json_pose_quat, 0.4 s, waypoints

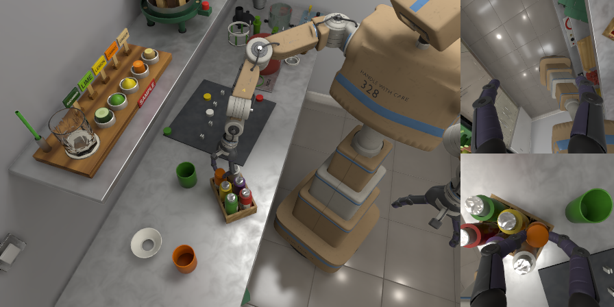R 557 -343 148, 35 0 -94, 0 -100 0, 31, tips 0 -24 145, 0 24 146. L 454 280 487, 0 0 -100, 0 -100 0, 126, tips 0 75 146, 0 -74 147. Base. Camera 1007 155 1260, -40 -39 -83, -69 73 -1
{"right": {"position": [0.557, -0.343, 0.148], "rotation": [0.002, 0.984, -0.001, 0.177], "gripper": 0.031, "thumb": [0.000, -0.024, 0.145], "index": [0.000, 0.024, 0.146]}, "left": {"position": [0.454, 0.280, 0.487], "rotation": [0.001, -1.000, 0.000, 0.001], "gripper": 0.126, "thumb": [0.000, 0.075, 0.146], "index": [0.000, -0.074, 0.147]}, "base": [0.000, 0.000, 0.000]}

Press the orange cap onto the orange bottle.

{"right": {"position": [0.558, -0.343, 0.157], "rotation": [0.001, 0.985, -0.001, 0.174], "gripper": 0.016, "thumb": [0.000, 0.001, 0.135], "index": [0.000, -0.012, 0.129]}, "left": {"position": [0.456, 0.279, 0.488]}}
